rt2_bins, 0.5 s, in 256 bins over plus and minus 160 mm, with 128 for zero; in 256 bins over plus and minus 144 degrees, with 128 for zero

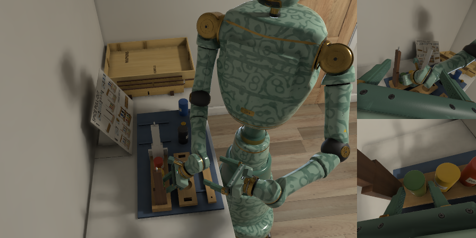R 485 -202 95, 45 -56 -69, -78 -63 0, 52. L 455 20 330, 0 -99 -11, -100 0 -1, 110. Base. Camera 1071 305 1250, -58 -41 -70, -55 84 -3

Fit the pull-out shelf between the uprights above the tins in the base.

0 94 145 147 131 136 151 86 128 128 128 128 128 128 0 128 128 128
